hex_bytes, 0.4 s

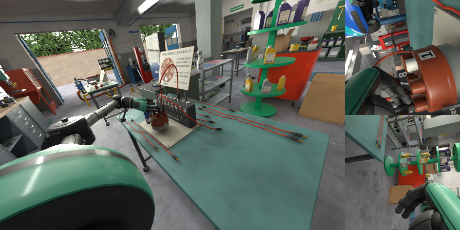R 512 102 -164, 61 78 12, -9 -8 99, 24, tips 15 27 124, 24 66 126, 6 66 126, -10 41 65, -22 39 59. L -147 298 635, 72 44 54, -64 11 76, 6, tips 10 -37 123, 24 -55 124, 5 -61 126, -10 -43 56, -22 -42 51. Base. Head 51 22. Camera 1240, -8 49 87, 99 17 0

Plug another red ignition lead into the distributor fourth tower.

800800800800800800C218008008008008008008008008008008008008008008007D77F67E07E278686EFFF800800800800800800800800800800800800800800800800800800800800
